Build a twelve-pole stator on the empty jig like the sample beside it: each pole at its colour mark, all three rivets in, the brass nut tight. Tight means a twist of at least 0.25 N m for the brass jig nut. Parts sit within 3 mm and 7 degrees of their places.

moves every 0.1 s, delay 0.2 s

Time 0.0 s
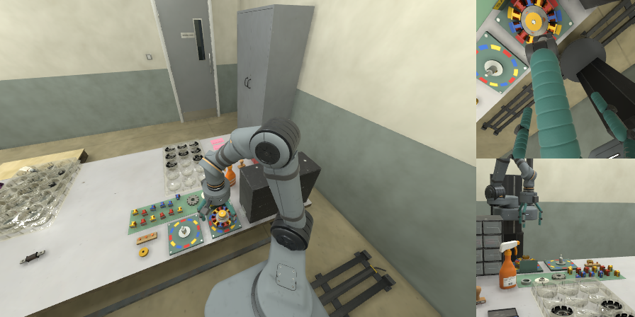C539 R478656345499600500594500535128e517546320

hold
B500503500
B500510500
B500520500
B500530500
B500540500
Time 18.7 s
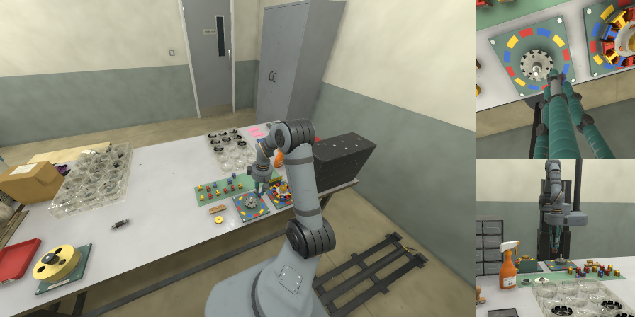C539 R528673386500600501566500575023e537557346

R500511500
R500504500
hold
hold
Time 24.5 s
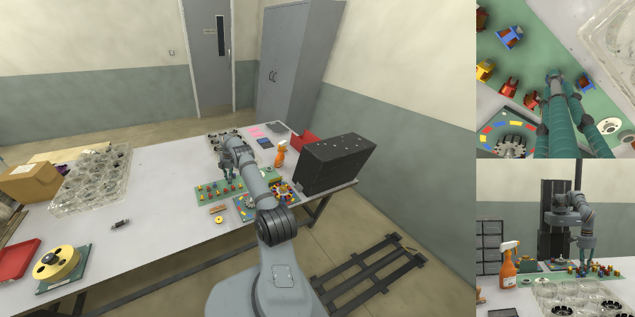C539 R485692431500600500466500594023e502602377

R500481499500501500500
R503471493500509500500
R507467486500519500500
R513476477500532500500
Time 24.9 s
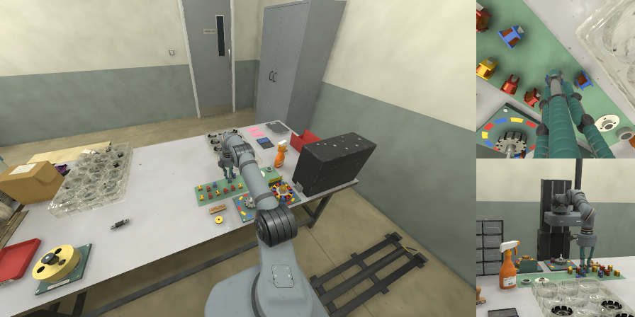C539 R485686431500600501468499595023e503595376

R516490469500543500500e520467480
R517499465499548500500e520473480
R518501465499549501500
R517501465499549501500
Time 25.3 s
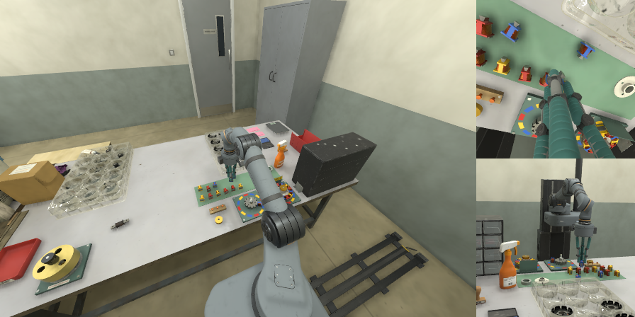C539 R490678420501600502519498598023e510580368

R517501465499549500500
R517502465499549500500
R518502466499549500500
R517501467499547500500
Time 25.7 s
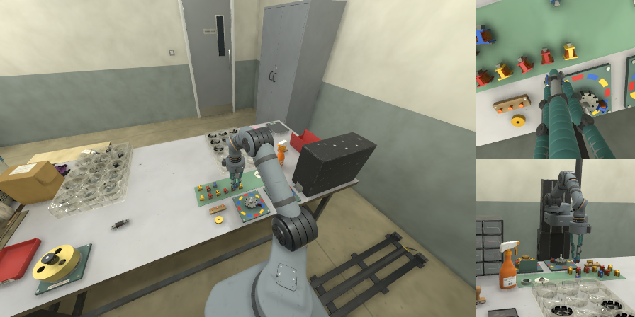C539 R496679407500600501574499568023e515573362

R516501469499544500500
R511501476499534500500
R508501484499523500500
R504500492499512500500
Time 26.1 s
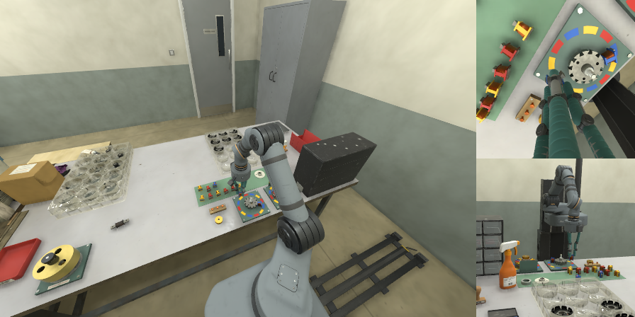C539 R504680392500600501600500499023e521564353

hold
hold
R500500500
R500501500
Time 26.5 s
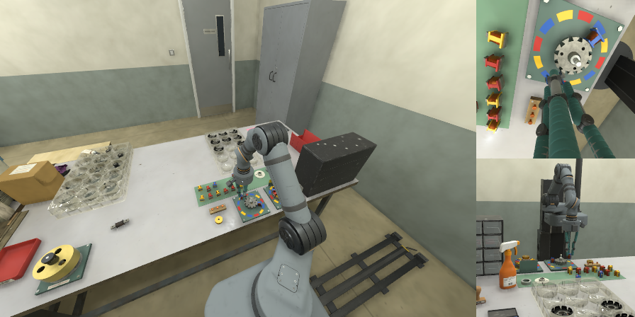C539 R505680389500600500599500483023e522563352

R499503499500498499500
R498506499500497499500
R499509499500497499500
R500510499
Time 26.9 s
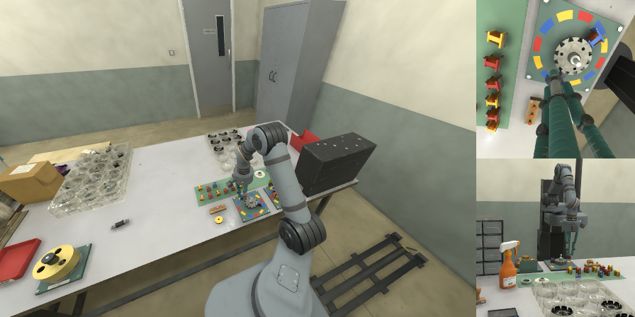C539 R505681389500600500599500484023e521564352

R500509500
R500507500
R500506500
R501507500
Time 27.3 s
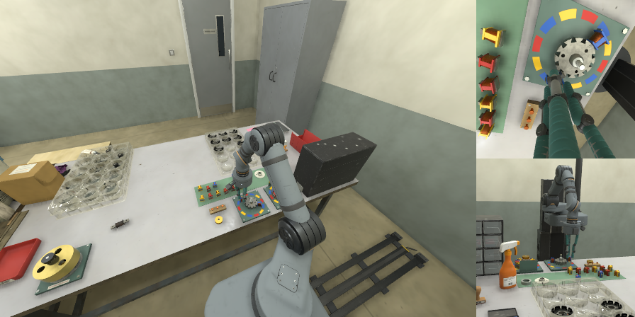C539 R505685388501600500599499487023e520566354

R501509500
R500509500500499500500
R500505499
R500501499
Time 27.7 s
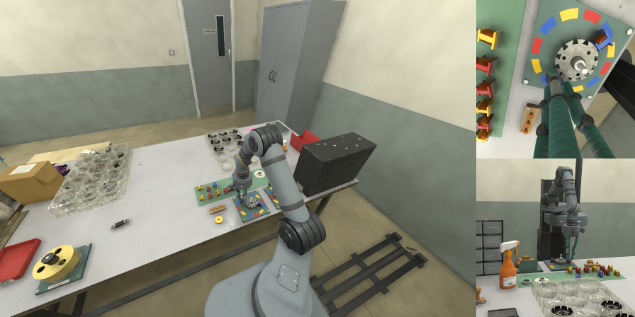C539 R505688388501600500599499487023e519568356

hold
hold
R500500500500500500510
R500500500500500500508
